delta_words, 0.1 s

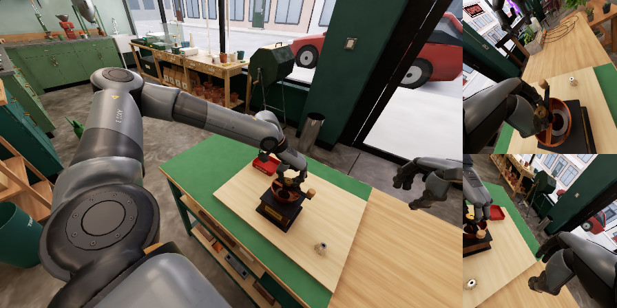R 415 333 241, 1 100 0, 25 0 97, 41, tips 17 18 123, 26 75 125, 6 76 125, -13 40 67. L 194 452 381, 0 100 0, -98 0 19, 21, tips 16 -28 123, 25 -66 125, 6 -65 124, -13 -41 61. Camera 1470, 0 66 75, 100 0 0

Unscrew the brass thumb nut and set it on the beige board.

R right 1 down 1 away 1 open 1t500500500i500500500m500500500r500501500 L right 1 away 1 ccw 17 tipright 1 close 15t503481494i499512496m500508497r500499497
